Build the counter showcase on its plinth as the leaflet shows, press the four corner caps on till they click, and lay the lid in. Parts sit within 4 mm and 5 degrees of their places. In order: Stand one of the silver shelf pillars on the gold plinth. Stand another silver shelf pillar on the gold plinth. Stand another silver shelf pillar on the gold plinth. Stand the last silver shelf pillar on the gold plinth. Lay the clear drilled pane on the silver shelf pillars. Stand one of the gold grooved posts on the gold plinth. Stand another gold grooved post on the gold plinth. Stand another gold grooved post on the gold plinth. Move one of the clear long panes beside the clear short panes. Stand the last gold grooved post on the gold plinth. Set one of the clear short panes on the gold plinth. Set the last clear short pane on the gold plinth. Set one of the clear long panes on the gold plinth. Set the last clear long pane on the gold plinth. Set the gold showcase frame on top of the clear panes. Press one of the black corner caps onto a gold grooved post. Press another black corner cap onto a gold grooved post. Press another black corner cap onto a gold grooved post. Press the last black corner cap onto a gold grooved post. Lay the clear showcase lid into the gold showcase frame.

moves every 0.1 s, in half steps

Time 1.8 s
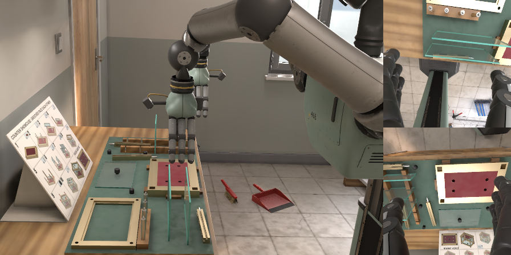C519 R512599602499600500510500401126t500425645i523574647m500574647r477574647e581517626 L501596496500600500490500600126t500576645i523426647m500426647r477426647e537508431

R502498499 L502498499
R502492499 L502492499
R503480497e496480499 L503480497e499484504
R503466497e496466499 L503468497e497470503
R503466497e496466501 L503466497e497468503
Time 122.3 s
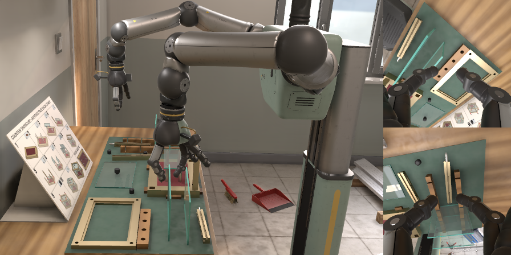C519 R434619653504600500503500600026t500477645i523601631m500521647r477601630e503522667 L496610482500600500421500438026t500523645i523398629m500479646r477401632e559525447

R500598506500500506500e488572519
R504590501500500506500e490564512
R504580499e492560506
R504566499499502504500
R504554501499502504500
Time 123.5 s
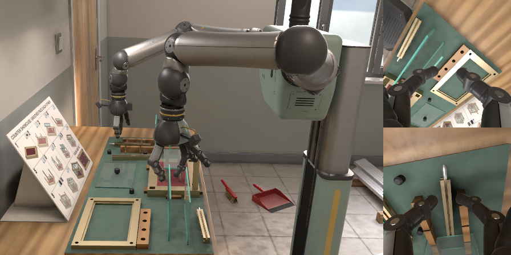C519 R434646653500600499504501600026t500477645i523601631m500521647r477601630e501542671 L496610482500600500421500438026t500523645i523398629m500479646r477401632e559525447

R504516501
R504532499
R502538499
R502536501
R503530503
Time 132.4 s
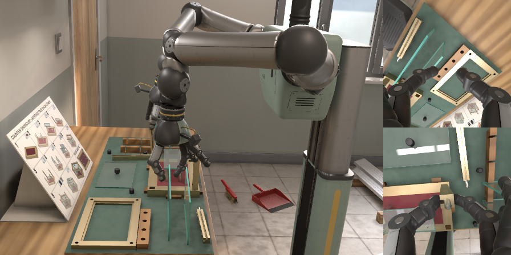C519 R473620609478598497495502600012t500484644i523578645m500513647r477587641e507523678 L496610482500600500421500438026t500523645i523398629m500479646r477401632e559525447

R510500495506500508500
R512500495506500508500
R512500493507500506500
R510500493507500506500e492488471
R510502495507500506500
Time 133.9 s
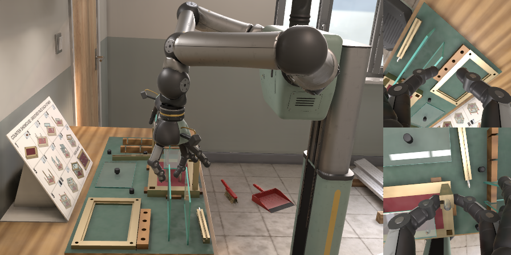C519 R477625606471596504495495600012t500484644i523578645m500513647r477587641e503523668 L496610482500600501421500438026t500523645i523398629m500479646r477401632e559525447

hold
hold
hold
R501498502
hold
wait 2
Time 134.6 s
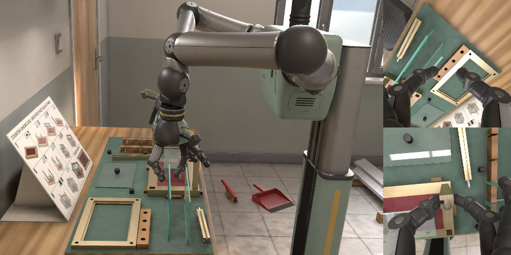C519 R477624606471596504495495600012t500484644i523578645m500513647r477587641e503523668 L496610482500600500421500438026t500523645i523398629m500479646r477401632e559525447

Rt500517492m500473486
Rt500508497m500486495r500501500
Rt500499500m500499500
Rm500501500
hold
Rt500500499m500500499r500498501
Rt500499500m500501500
Rt500495500i500503499m500505500r500501500
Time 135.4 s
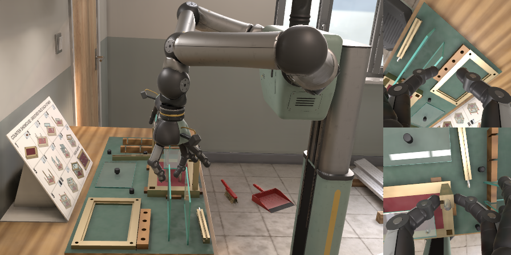C519 R477624606471596504495495600017t500481644i523578645m500516647r477586642e503523668 L496610482500600501421500438026t500523645i523398629m500479646r477401632e559525447

Rt500490500i500513493m500510499r500509494
Rt500492500i500517491m500508499r500512491
Rt500496500i500516490m500504500r500512491
Ri500513491r500509493
Rt500501500i500508493r500506495
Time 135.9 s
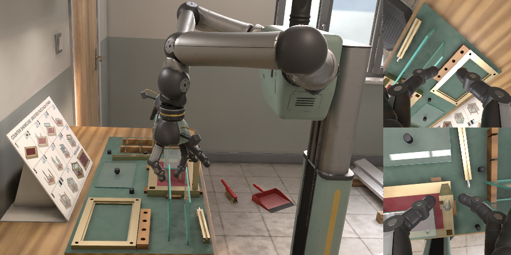C519 R477624606471596504495495600032t500474645i523598633m500524647r477601631e503523668 L496610482500600500421500438026t500523645i523398629m500479646r477401632e559525447

Ri500506495
hold
Rr500502498
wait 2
R501482502
R503454503e512468503
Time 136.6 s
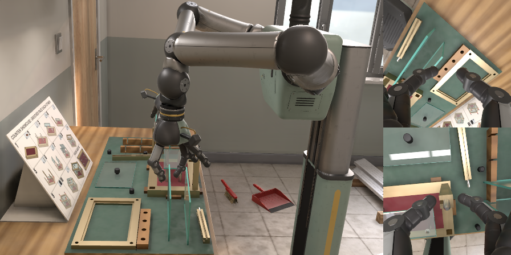C519 R477623606471596504495495600031t500475645i523603629m500524647r477601631e504522669 L496610482500600501421500438026t500523645i523398629m500479646r477401632e559525447

R504426501e524434497
R504404501502502501500e537408488
R503420503502512501500e533422480
R499460504501526498500m500499500r500502498
R492486506499534498500
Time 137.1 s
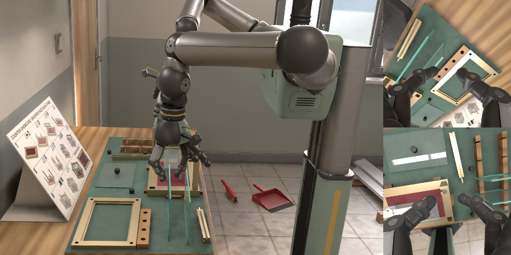C519 R477605606472596507505494600031t500475645i523603629m500523647r477601631e511505666 L496609482500600501421500438026t500523645i523398629m500479646r477401632e559525447

R491498508499536498500t500504499i500499501m500493498r500501499e501486475
R493500510497538497500t500501500i500500499m500498500r500502498e504480472
R495496509497538497500t500502500i500500499m500496499
R498496508497538497500t500507498i500498501m500490497r500500499
R496498507499538498500t500500501i500502498m500499500r500503497
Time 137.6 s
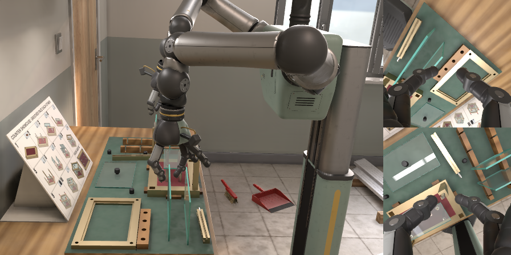C519 R475604608479597513539496592023t500477644i523599633m500517645r477599632e511503662 L496610482500600501421500438026t500523645i523398629m500479646r477401632e559525447

R493500508499536498500t500500501m500504501
R493500508497536497500i500507494r500504496e499494481
R493500508496536499500i500504496m500504501e504488480
R496498507498538499500i500504496r500504496e498498485
R498498508499538498500i500501499r500504496e493508490
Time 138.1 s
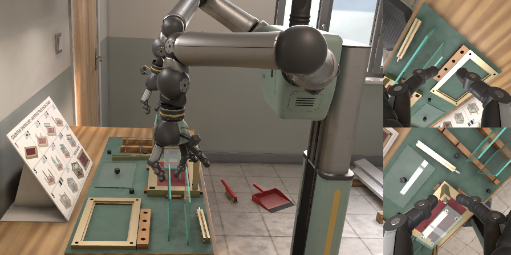C519 R473605609486597518569496572026t500477645i523602630m500521646r477598633e510502658 L496610482500600500421500438026t500523645i523398629m500479646r477401632e559525447

R493498508497536497500r500506494
R493500508497536497500
R495498509497536497500r500504496e499498489
R495498509496536499500r500504496e502492486
R495496509498536499500e498502491
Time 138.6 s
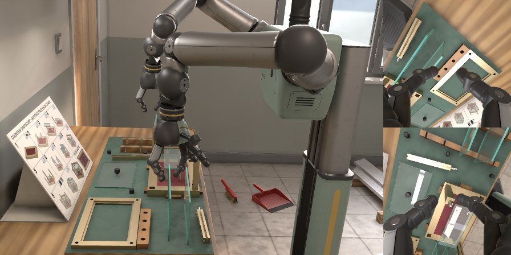C519 R471605611496598518589496544026t500477645i523603629m500521646r477598633e510502656 L496610482500600500421500438026t500523645i523398629m500479646r477401632e559525447

R495498509499538498500r500504496e493512496
R493500508497538497500e492514500
R493500510496536499500
R495500511496536499500
R495498509496538499500r500504496e498506501
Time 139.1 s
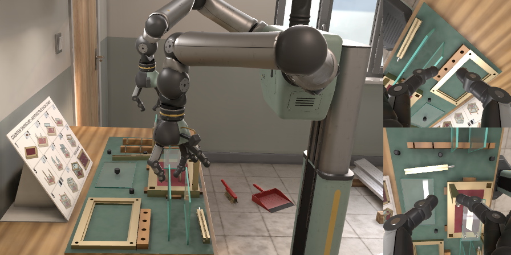C519 R469605613504599515599495510026t500477645i523603629m500521646r477598633e508506658 L496610482500600500421500438026t500523645i523398629m500479646r477401632e559525447

R495498509498536501500e502496499
R495498509497536503500e501500504
R498498508497538503500
R497500510497536503500r500506494
R495500509497536503500
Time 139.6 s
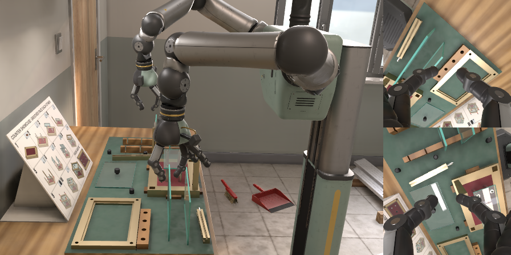C519 R467605615507599511597496475026t500477645i523603629m500521646r477598633e508506661 L496610482500600501421500438026t500523645i523398629m500479646r477401632e559525447

R495498509495536503500
R495498509495536503500r500504496
R495498509497536503500
R495498509497538503500
R497500510497536503500
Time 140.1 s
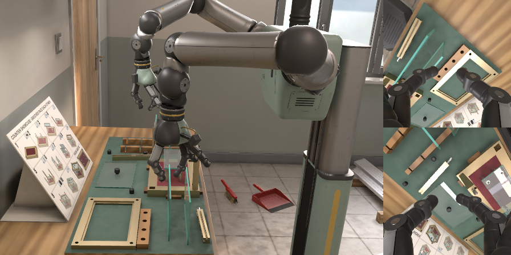C519 R465604616507600505582497443026t500477645i523603629m500521646r477599633e508510666 L496610482500600501421500438026t500523645i523398629m500479646r477401632e559525447

R497500510498536501500
R495498509498536501500r500504496
R495498509495538503500e502508515
R497500510495536503500
R497500510497536503500
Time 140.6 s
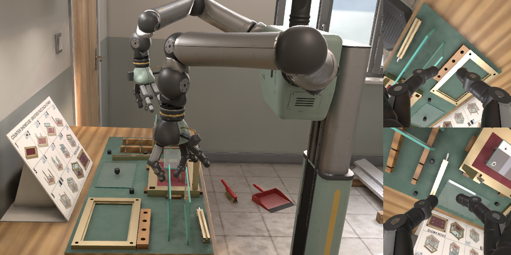C519 R463604618506600499557496418026t500477645i523603629m500521646r477598633e509512672 L496610482500600501421500438026t500523645i523398629m500479646r477401632e559525447

R498498508497536503500r500504496
R496498507497538503500
R495504509497538503500
R495514509497536503500
R498542508497530503500r500504496
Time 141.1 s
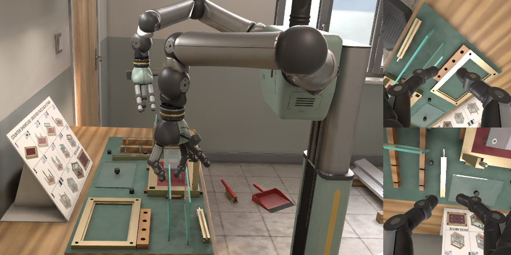C519 R462606620502600495525495403026t500477645i523603629m500521646r477598633e509516677 L496610482500600501421500438026t500523645i523398629m500479646r477401632e559525447

R498578506498520501500
R501602504498510501500
R501604502
R503596503r500504496
R503586503
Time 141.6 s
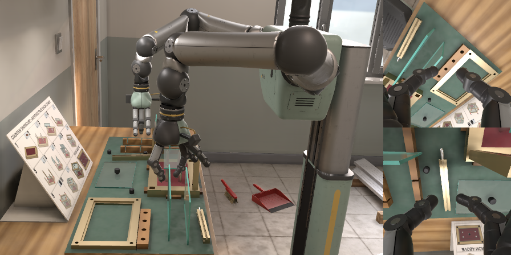C519 R461631621501600494516494401026t500477645i523603629m500521646r477598633e505531678 L496610482500600500421500438026t500523645i523398629m500479646r477401632e559525447

R504570501
R504552501
R501538502500500500500r500504496
R501524502e493512488
R502512501e496504493
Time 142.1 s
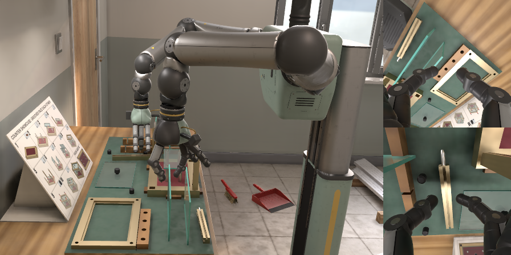C519 R461645621501600494516494401026t500477645i523603629m500521646r477597634e503539676 L496610482500600500421500438026t500523645i523398629m500479646r477401632e559525447

R504504501e499502498
Rr500504497
R501498502
hold
R502508501r500504496
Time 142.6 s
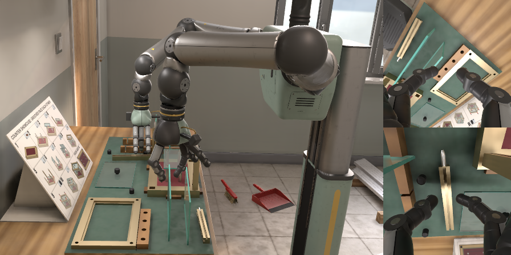C519 R461646621501600494516494401026t500477645i523603629m500521646r477599632e503539676 L496610482500600500421500438026t500523645i523398629m500479646r477401632e559525447

R502524501
R502534501r500504497
R502536501
R503532503
R503524503r500501499
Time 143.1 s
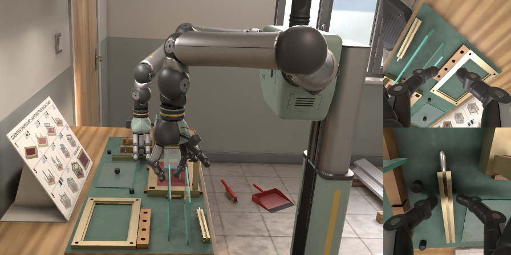C519 R461654621501600494516494401026t500477645i523603629m500521646r477602629e502544675 L496610482500600500421500438026t500523645i523398629m500479646r477401632e559525447

R503514503
hold
hold
Rt500502500m500498500
Rt500505500m500495500
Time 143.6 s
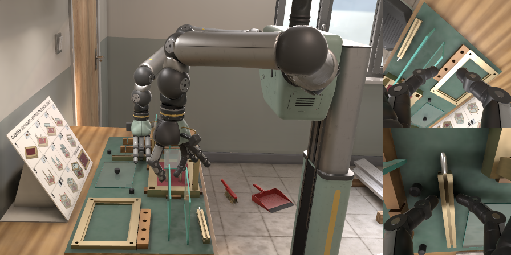C519 R461656621501600494516494401024t500478645i523603629m500520646r477602629e502545674 L496610482500600501421500438026t500523645i523398629m500479646r477401632e559525447

Rt500505500
R502500501t500505500m500495500
Rt500505500m500495500
Rt500505500m500495500
Rt500502499m500498499
Rt500505498i500497503m500493497r500496503
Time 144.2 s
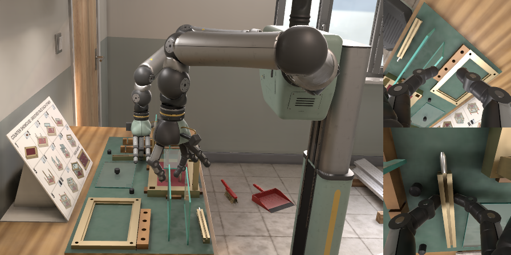C519 R461656621501600494516494401015t500483645i523603629m500516647r477602629e502545674 L496610482500600500421500438026t500523645i523398629m500479646r477401632e559525447

Ri500494505m500492496r500494505
Rt500506498i500494505m500491497r500494505
Ri500494505r500494505
Ri500494505r500494505
Ri500494505r500493505
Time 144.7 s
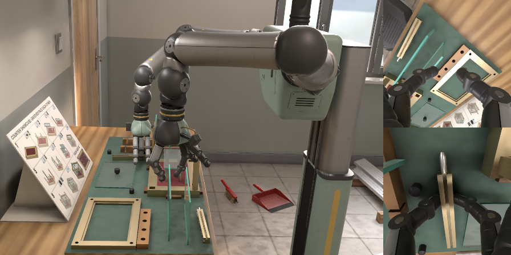C519 R461656621501600494516494401014t500483645i523595636m500515646r477594637e502545674 L496610482500600500421500438026t500523645i523398629m500479646r477401632e559525447

R502494501
R498476501
R492456500i500499500r500497501
R488444499500500500500e498466487
R486440498502500499500i500499500r500496502
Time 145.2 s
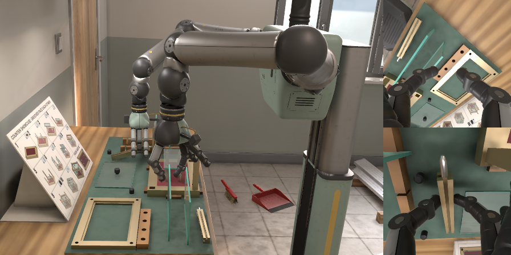C519 R459647620501600494515494401014t500483645i523591638m500515647r477587640e502541674 L496609482500600500421500438026t500523645i523398629m500479646r477401632e559525447

R482438497503500497500i500496503r500496502
R480440496504500493500i500494504
R476440495506500493500
R478444496507500492500i500499500
R480448498507500492500i500500499
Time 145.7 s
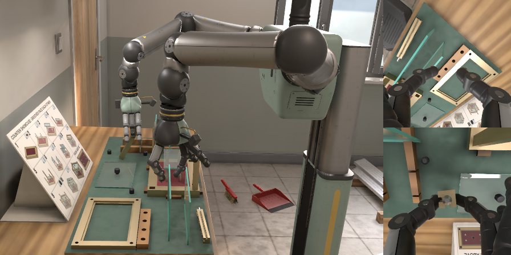C519 R453631619508600499515498401014t500483645i523586642m500515647r477584642e500532666 L496610482500600500421500438026t500523645i523398629m500479646r477401632e559525447

R484458499506500493500i500499500
R488470499506500495500i500497501
R492480498503500497500
R498490501
hold
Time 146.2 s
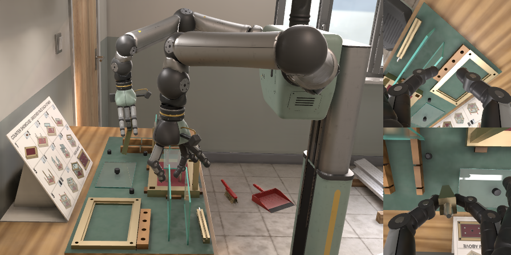C519 R450626618511599502515500401014t500483645i523583642m500515647r477584642e499529659 L496610482500600501421500438026t500523645i523398629m500479646r477401632e559525447

hold
hold
hold
R502494501
R502472501500496500500t500510496i500502499m500485494r500501500
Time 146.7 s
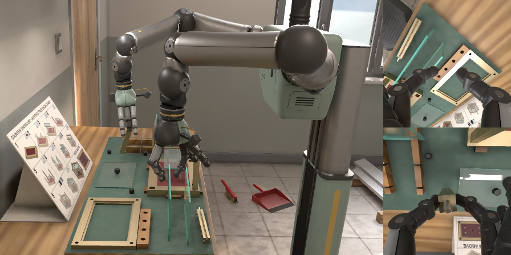C519 R450625618511599502516500401014t500483645i523583642m500515647r477584642e499529658 L496610482500600500421500438026t500523645i523398629m500479646r477401632e559525447

R503442503500492500500t500516493i500501500m500476488e508458486
R503416503498490499500t500519491i500499501m500472485r500498501e516434482
R504402501496488499500i500496502r500496502e521428479
R502394501498486499500i500495502r500495502e524428474
R501392502498486499500t500518492i500496502r500496502e523434469
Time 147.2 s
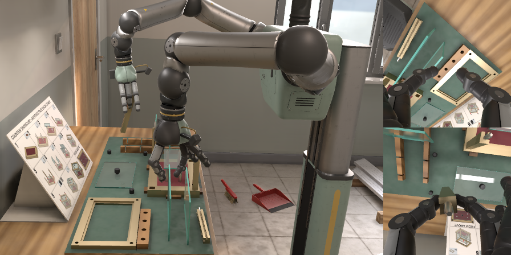C519 R450601618511599502527499404012t500484644i523580644m500514646r477581644e505512656 L496610482500600501421500438026t500523645i523398629m500479646r477401632e559525447

R504392501496486499500e528432462
R508396502497484497500e532438461
R525408499499476498500e532446470
R545432496499470496500e534450483
R558460494497466495500e536454498
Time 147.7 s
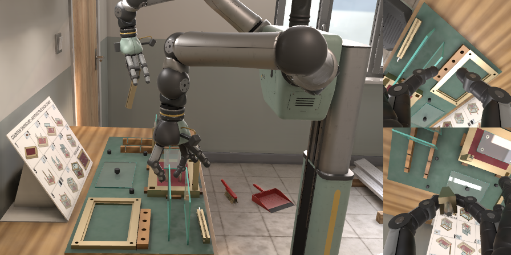C519 R456577617513599503548496412012t500484644i523579645m500514646r477579645e514494650 L496610482500600501421500438026t500523645i523398629m500479646r477401632e559525447

R566486494498466493500e528466510
R568498495498464493500e522478517
R569500493498464493500e520482518
R569500491498464493500e520482516
R572498490498464493500
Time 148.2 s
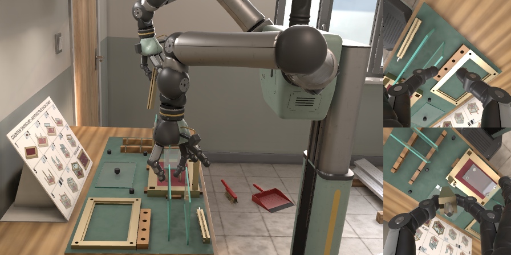C519 R475577615517598506574491434012t500484644i523579645m500514646r477579645e522487656 L496610482500600500421500439026t500523645i523398629m500479646r477401632e559525447

R569498491498464493500
R569498491498464493500
R569498493498466493500
R569498493498464493500
R569500493498464493500
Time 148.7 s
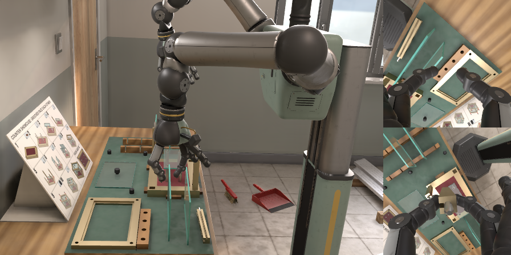C519 R494577612520597511592486463012t500484644i523579645m500514646r477579645e527483660 L496610482500600501421500438026t500523645i523398629m500479646r477401632e559525447

R567506490497464495500
R560528493497466495500
R549554496498468493500
R530580498498474493500
R512598501499480496500
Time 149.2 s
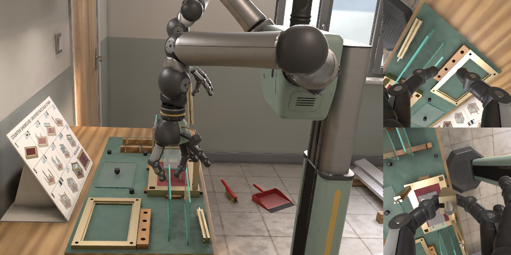C519 R506591610521597516598481491012t500485644i523579645m500514646r477579645e524486662 L496610482500600501421500438026t500523645i523398629m500479646r477401632e559525447

R503602503501484496500
R504600501501486498500
R504584501500488500500e460544472
R503572503500488500500e468538474
R503558503500490500500e473534480
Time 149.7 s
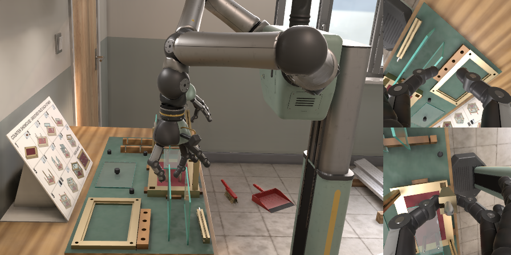C519 R506615610521596520598478503012t500485644i523579645m500514646r477579645e512498654 L496610482500600500421500438026t500523645i523398629m500479646r477401632e559525447

R501544502498494499500e475538493
R501530502498496499500e479536500
R501518502500498500500e485526502
Re492514500
R503500503
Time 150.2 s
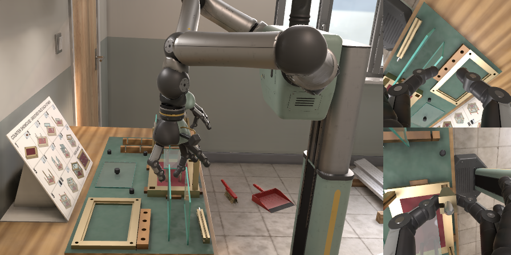C519 R506622610520596520597478506012t500485644i523579645m500514646r477579645e507506654 L496610482500600500421500438026t500523645i523398629m500479646r477401632e559525447

hold
hold
hold
R501502502
R502506501
R502508501502500501500
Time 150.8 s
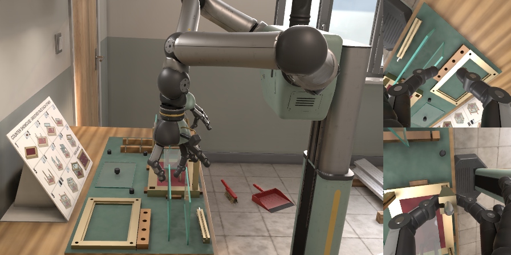C519 R506623610520596520597478506012t500485644i523579645m500514646r477579645e507507654 L496610482500600501421500438026t500523645i523398629m500479646r477401632e559525447

R502508501
R501508502
R501508502
R503508503
R503506503
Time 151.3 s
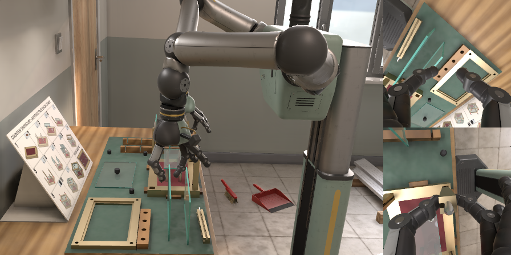C519 R506625610520596521597478506012t500485644i523579645m500514646r477579645e506508653 L496610482500600501421500438026t500523645i523398629m500479646r477401632e559525447

R499502504
R494500507
R498500506503500503500
R506498502506500508500
R510498495509500511500
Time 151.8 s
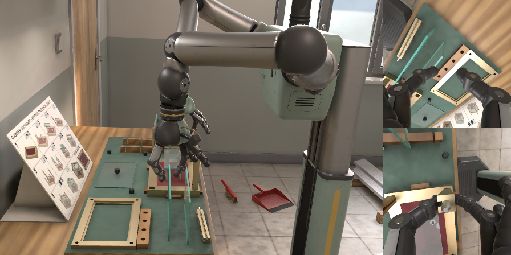C519 R505626611518596523598480505012t500484644i523579645m500514646r477579645e506508651 L496610482500600500421500438026t500523645i523398629m500479646r477401632e559525447

R510498493509500511500
R510498493509500511500
R512500495509500511500
R512502495507500510500
R510502493508500509500
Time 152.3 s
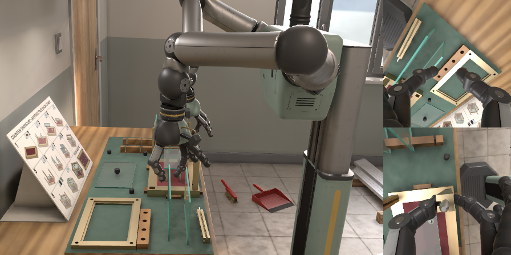C519 R508626609508595531599490504012t500484644i523579645m500514646r477579645e506507642 L496610482500600501421500438026t500523645i523398629m500479646r477401632e559525447

R510504493508500509500
R510504493506500508500
R501498502500500500500
hold
hold
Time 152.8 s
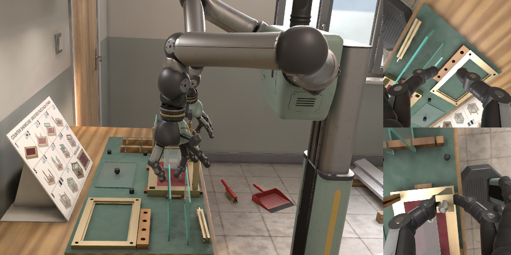C519 R508625608506594534600493504012t500484644i523579645m500514646r477579645e506507638 L496610482500600501421500438026t500523645i523398629m500479646r477401632e559525447

hold
hold
hold
R499490504497500497500
R494480507492500491500
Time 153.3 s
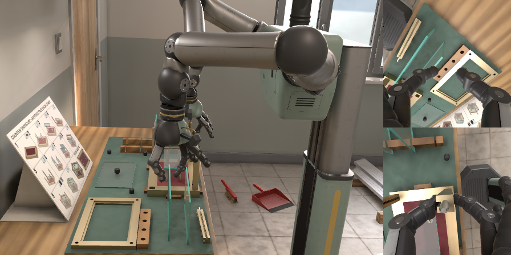C519 R508625608507594534600492504012t500484644i523579645m500514646r477579645e506507640 L496610482500600501421500438026t500523645i523398629m500479646r477401632e559525447

R493484510489500488500
R495492511489500488500
R493494510489500488500
R493494508489500488500
R496496507492500491500
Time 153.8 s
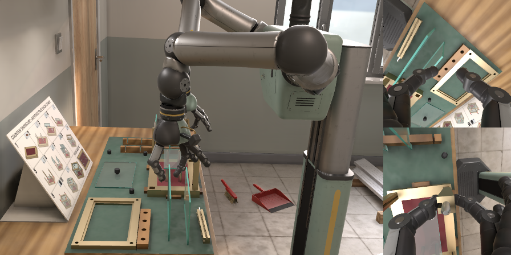C519 R506622610517596524598481505012t500484644i523579645m500513646r477579645e507507651 L496610482500600500421500439026t500523645i523398629m500479646r477401632e559525447

R498498506493500494500
hold
hold
hold
R504500501
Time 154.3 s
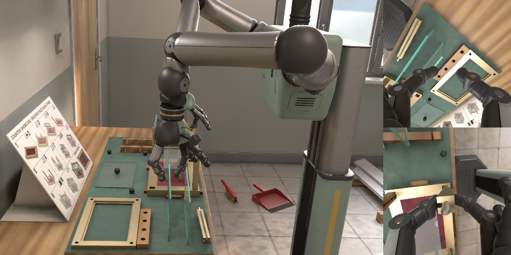C519 R505622610520596521597478506012t500484644i523579645m500513646r477579645e507507653 L496610482500600501421500438026t500523645i523398629m500479646r477401632e559525447

R504504501501500504500
R503508503502500507500
R503508503502500507500
R503506503
R504506501499500502500
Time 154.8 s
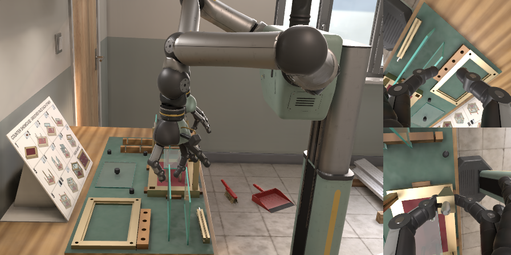C519 R506624610516596522598483506012t500484644i523579645m500514646r477579645e506508652 L496610482500600501421500438026t500523645i523398629m500479646r477401632e559525447

R499506504
R496502507
R495498509
R501498504503500505500
R507498498507500510500
